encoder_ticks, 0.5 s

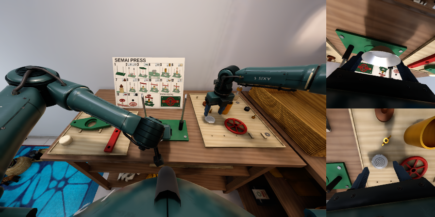R joints 106 40 -120 85 -76 73 29, 527 -248 69, 0 -1 -100, 19 -98 1, 69. L joints 94 21 -106 130 -130 90 115, 390 40 79, 59 0 -81, -2 100 -1, 94. Torso joints 290. Base. Head 2 42. Camera 113 2 465, 74 2 -67, 3 -100 0
3252,2499,687,3010,1183,2874,2378,69,3118,2283,840,3525,569,3072,3355,94,290,0,0,2048,2066,2525

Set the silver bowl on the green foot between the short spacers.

3252,2499,687,3011,1183,2874,2379,69,3104,2237,846,3353,548,2999,3266,92,290,0,0,2048,2066,2526
